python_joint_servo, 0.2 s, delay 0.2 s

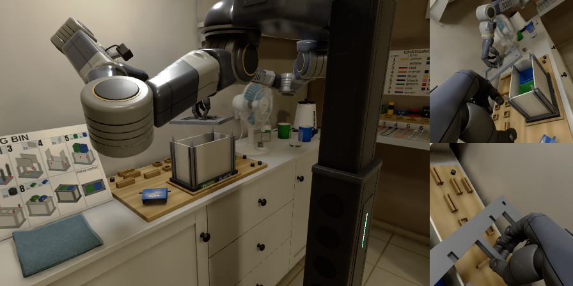R joints 40 73 -78 101 59 -71 27, 518 -84 247, 0 0 -100, 85 52 0, 4, tips 17 38 124, 22 58 125, 7 54 126, -13 51 122, -15 29 92. L joints 96 76 -68 105 131 -87 -57, 343 286 354, 9 -30 -95, -29 90 -31, 25, tips 15 -19 124, 15 -74 125, 6 -43 74, -10 -40 66, -21 -39 59. Torso joints 667. Base. Camera -317 658 449, 69 -67 -27, -70 -71 -2
right.servo_j([0.701, 1.274, -1.365, 1.765, 1.025, -1.239, 0.463])
right.gripper.move(0.004)
right.move_thumb(0.017, 0.038, 0.124)
right.move_index(0.022, 0.058, 0.125)
right.move_middle(0.007, 0.054, 0.126)
right.move_ring(-0.013, 0.051, 0.122)
right.move_little(-0.015, 0.029, 0.092)
left.servo_j([1.669, 1.329, -1.182, 1.834, 2.282, -1.523, -0.993])
left.gripper.move(0.025)
left.move_thumb(0.015, -0.019, 0.124)
left.move_index(0.015, -0.074, 0.125)
left.move_middle(0.006, -0.043, 0.074)
left.move_ring(-0.010, -0.040, 0.066)
left.move_little(-0.021, -0.039, 0.059)
torso.move(0.667)
base.move(0.000, 0.000, 0.000)

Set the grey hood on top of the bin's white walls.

right.servo_j([0.707, 1.261, -1.348, 1.752, 1.215, -1.198, 0.125])
right.gripper.move(0.000)
right.move_thumb(0.019, 0.067, 0.109)
right.move_index(0.020, 0.042, 0.118)
right.move_middle(0.005, 0.041, 0.118)
right.move_ring(-0.012, 0.051, 0.122)
right.move_little(-0.015, 0.029, 0.091)
left.servo_j([1.670, 1.328, -1.183, 1.834, 2.281, -1.523, -0.994])
